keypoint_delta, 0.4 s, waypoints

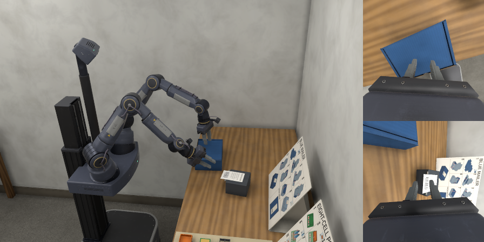R 102 1001 1452, 79 61 6, 61 -79 -7, 30. L 99 983 1665, 12 99 0, -56 7 -82, 35. Base. Camera 1127, -3 45 89, 100 6 0

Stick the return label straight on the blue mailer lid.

R487516471533466482516455490 L567487493495498491450505509 B500500500
